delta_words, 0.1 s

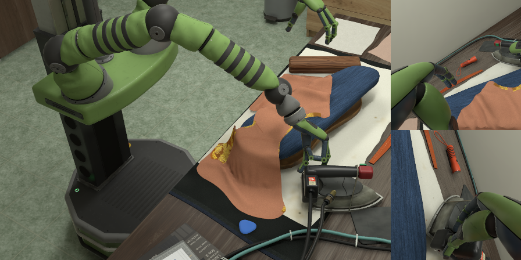R 257 1112 1081, -10 88 -47, 99 4 -13, 18, tips 17 16 147, 15 66 144, 6 33 79. L 295 880 1447, 0 100 0, -82 0 57, 118, tips 15 27 141, 23 -110 144, 6 -110 144. Camera 1199, -5 66 75, 100 7 0

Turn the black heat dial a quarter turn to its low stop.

R right 1 near 2 cw 10 close 8t498508500i500492500m500500501 L right 0
